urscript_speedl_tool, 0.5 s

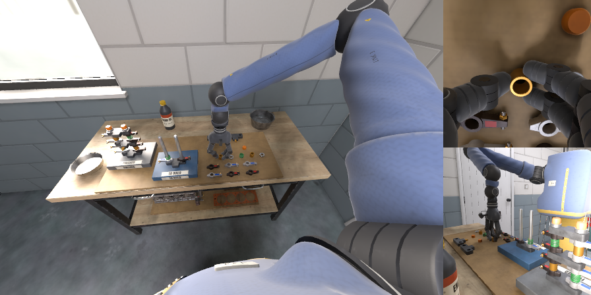R -11 617 541, -1 100 -1, 100 1 9, 11, tips 0 -17 175, 15 15 177, -15 17 177. Base. Head -15 45. Camera 655, 0 72 70, 100 0 0

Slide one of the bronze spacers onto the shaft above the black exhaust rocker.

speedl(in_tool([-0.003, -0.012, -0.091, -0.01, 0.01, 0.10]), a=5)
rq_move(255)
set_thumb([0.000, 0.000, 0.000])
set_index([0.000, 0.000, 0.000])
set_middle([0.000, 0.000, 0.000])
set_base([0.000, 0.000, 0.000])
set_head([0.00, 0.00])
